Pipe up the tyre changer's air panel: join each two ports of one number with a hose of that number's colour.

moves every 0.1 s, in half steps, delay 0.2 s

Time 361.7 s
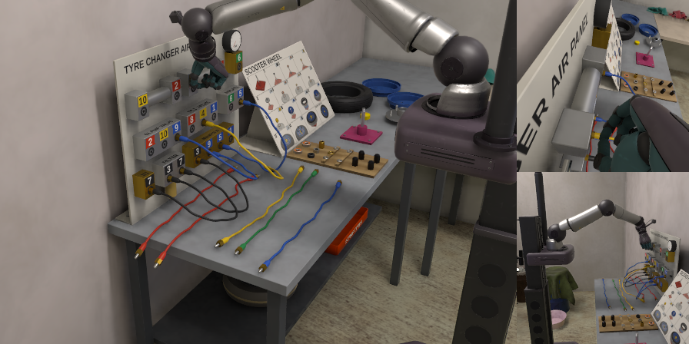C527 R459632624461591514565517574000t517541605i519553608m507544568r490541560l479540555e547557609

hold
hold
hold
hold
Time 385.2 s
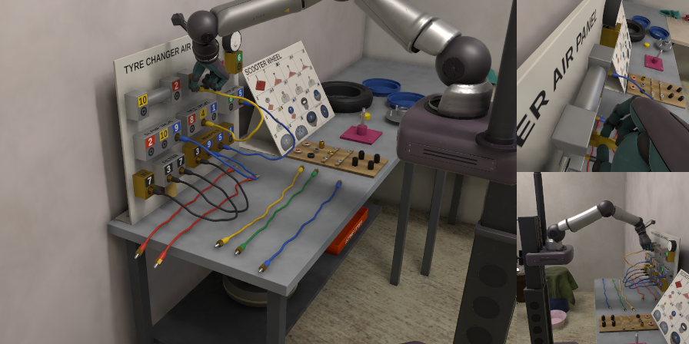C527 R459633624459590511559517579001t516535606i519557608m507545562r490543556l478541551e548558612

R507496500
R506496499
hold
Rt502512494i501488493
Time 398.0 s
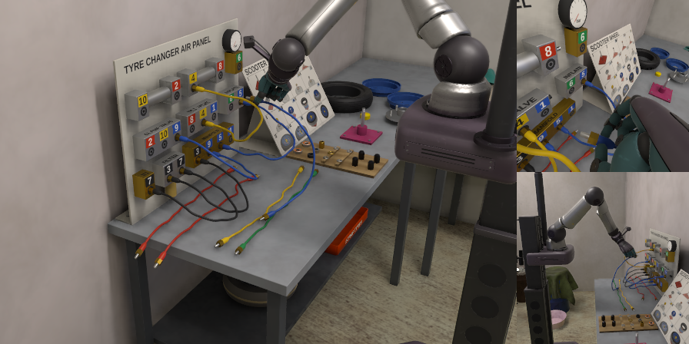C527 R499642624455588515531500595002t518534606i518557608m507545562r490543556l478542551e574543623

R495598584487512505500t502515492i503486491
R491598584487512505500e499582542
R485598585488512507500e497588539
R479596584490512506500e493588532
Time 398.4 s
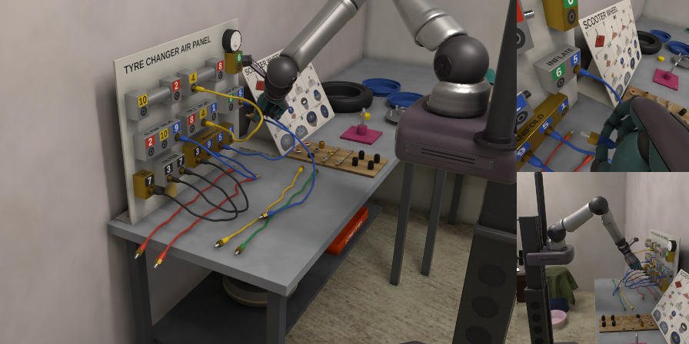C527 R498661638455588511538507592001t518534606i519557608m507545562r490543556l478542551e573556631

R470592580492512507500e483590522
R463586572495512507500e475588512
R459570556497512506500e472578504
R460550539500510504500
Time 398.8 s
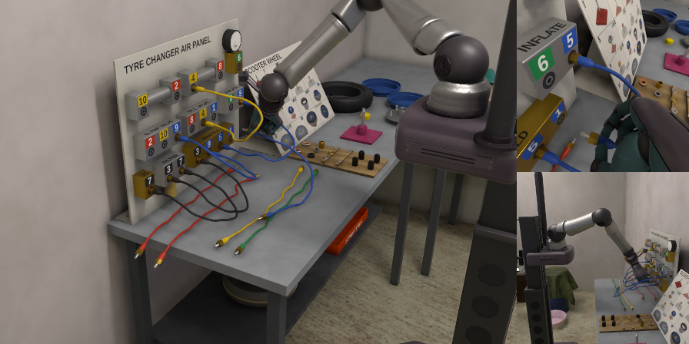C527 R494678653452588509544515588001t518534606i519557608m507545562r490543556l478542551e572571637

R472524519
hold
R498500501t501511495i502489494
Rt501506497i501493496
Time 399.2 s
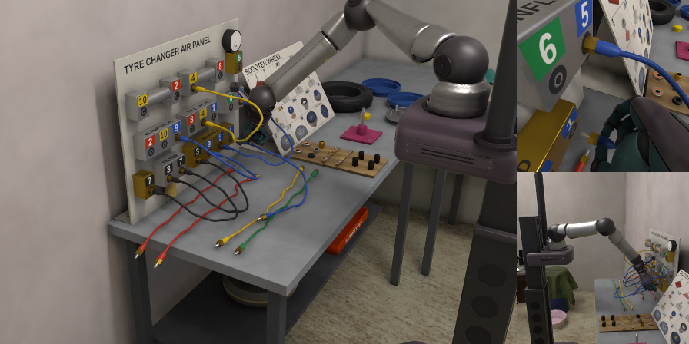C527 R487688661451586511549517585001t518534606i519557608m507545562r490543556l478542551e567583637

hold
hold
hold
R499498498497506499500
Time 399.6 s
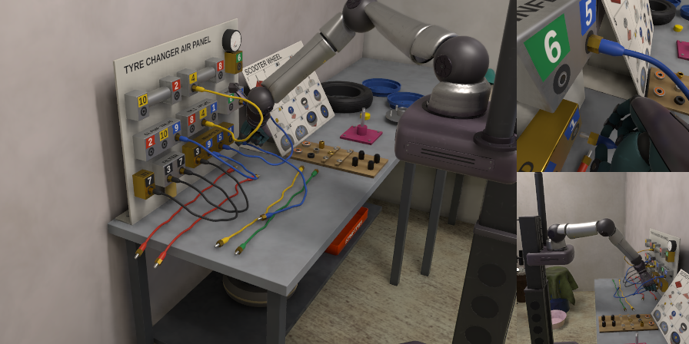C527 R487688661450586511549517585002t518534606i518557608m507545562r490543556l478542551e567583637

R496498498497510499500
R495498499499510498500
R494498501
R493498504
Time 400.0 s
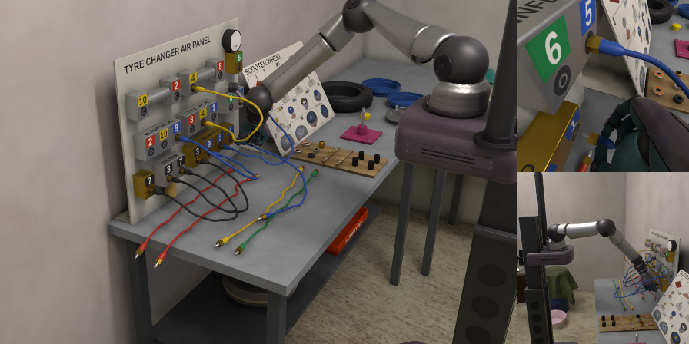C527 R486688661451586512551518584002t518534606i518557608m507545562r490543556l478542551e566583637

R493498504
R493498504
R493496504
R493494504
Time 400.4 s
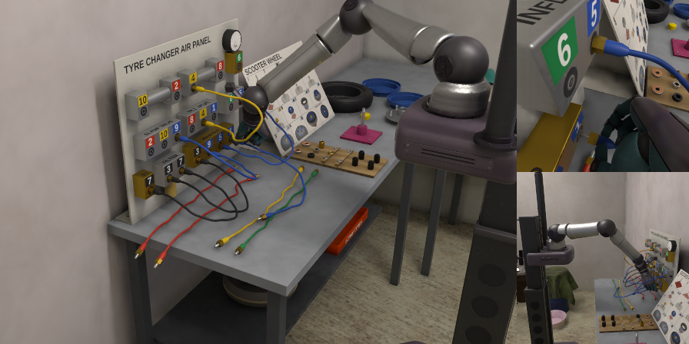C527 R485688662452587513553517583002t518534606i518557608m507545562r490543556l478542551e565584636

R491492505t501507497i502492495
R490492506t501509496i502490494
R486494508t501510495i502489493
R481494511t502512495i502488493
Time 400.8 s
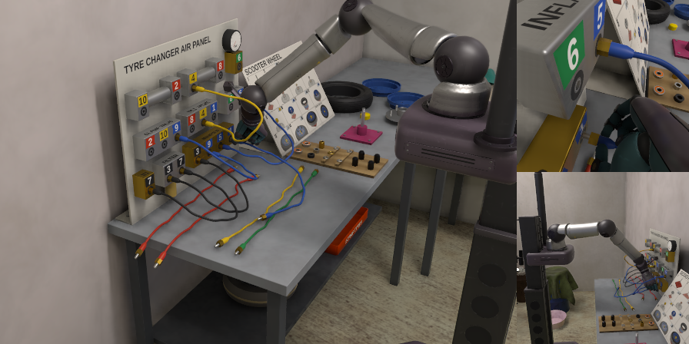C527 R484688663452587513554517583002t518534606i518557608m507545562r490543556l478542551e564585636

R480496509t503513494i503486492
R478494510t504514493i503485492
R474494511t503514492
R474494508
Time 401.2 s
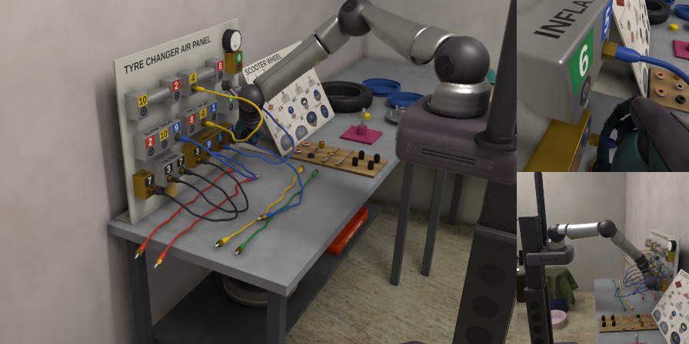C527 R483688664452587513554517582002t516535606i519557607m507545562r490543556l478542551e564585635

Rt503515492
R489494502
R497494499
R503496498
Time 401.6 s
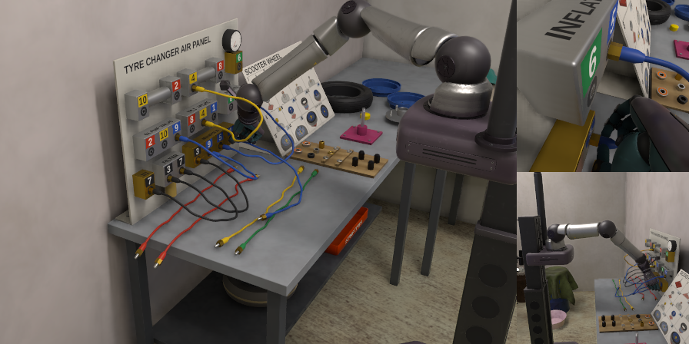C527 R482688664452587513554517582001t516535606i518557607m507545562r490543556l478542551e563586635

R509498495
hold
R506496494
hold
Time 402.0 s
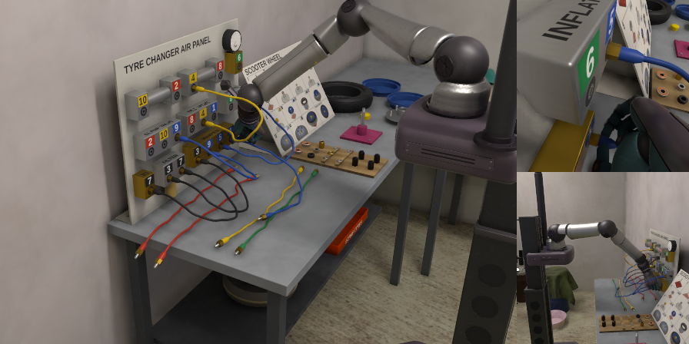C527 R482688664452587513554517583001t516535606i519557608m507545562r490543556l478542551e563585635

hold
hold
R502498499
hold
hold
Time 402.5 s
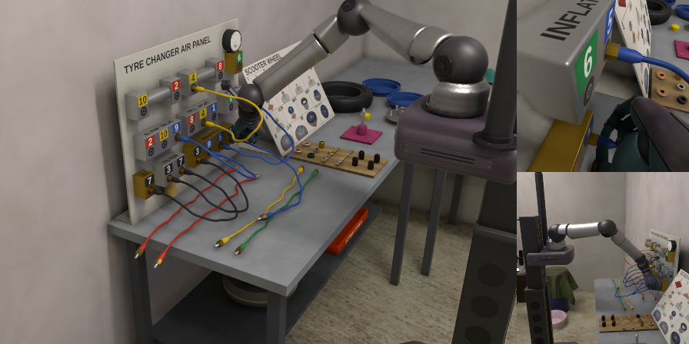C527 R482687664452587513554517583001t517535606i519557608m507545562r490543556l478542551e564585635

R503498498
R502498499
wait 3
Rt501511494i502489493
Rt500503498i500496498
Rt500499500i500501500
Rt500497500i500503500
Rt500495500i500506500m500500501
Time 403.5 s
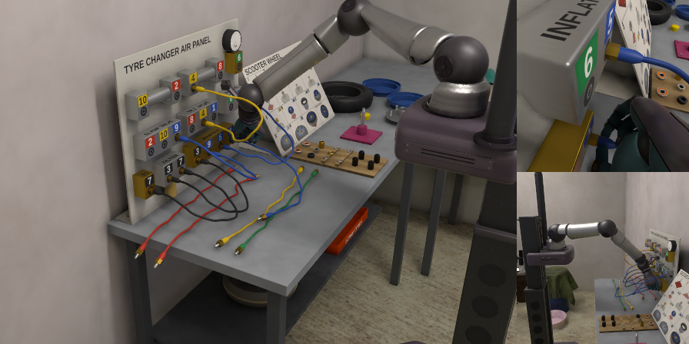C527 R482687664452587513554517583002t517534607i518557608m507545562r490543556l478542551e564585635

Rt500492499i499508499m500499505r500499502l500499501
Rt500496500m500499506r500498506l501498505
Rt500499500i499503500m500500506r500498504l500498504
Rt501502500m499500506r500498506l500500504
